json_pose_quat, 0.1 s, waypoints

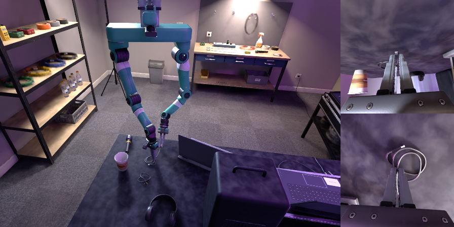R 299 0 29, 14 9 -99, -65 -74 -16, 4. L 181 60 33, 67 -20 -71, 29 96 0, 8. Base. Camera 1301 -33 1097, -82 11 -56, 12 99 3
{"right": {"position": [0.299, 0.000, 0.029], "rotation": [0.065, -0.932, 0.352, -0.048], "gripper": 0.004}, "left": {"position": [0.181, 0.060, 0.033], "rotation": [0.374, 0.135, 0.916, -0.056], "gripper": 0.008}, "base": [0.000, 0.000, 0.000]}

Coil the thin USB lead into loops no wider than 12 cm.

{"right": {"position": [0.298, 0.000, 0.029], "rotation": [0.078, -0.731, 0.678, -0.019], "gripper": 0.000}, "left": {"position": [0.206, 0.078, 0.040], "rotation": [0.370, 0.136, 0.917, -0.058], "gripper": 0.000}}
